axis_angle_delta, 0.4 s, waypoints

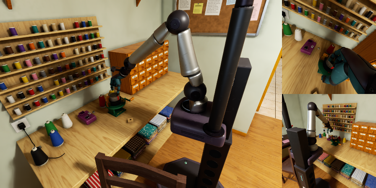R 576 52 259, 8 23 -97, 96 -28 1, 33, tips 15 14 125, 15 80 125, 7 44 74, -10 40 66, -21 39 59. Base. Camera -27 720 708, 44 -75 -49, -88 -48 -7

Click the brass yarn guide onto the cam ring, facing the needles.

position: -1.2 0.2 0.4; rotation: 0.04 0.95 0.31 0.3; gripper: 3.3; thumb: 0.0 0.0 0.0; index: 0.0 0.1 0.0; middle: 0.0 0.0 0.0; ring: 0.0 0.0 0.0; little: 0.0 0.0 0.0
base: 0.0 0.0 0.0
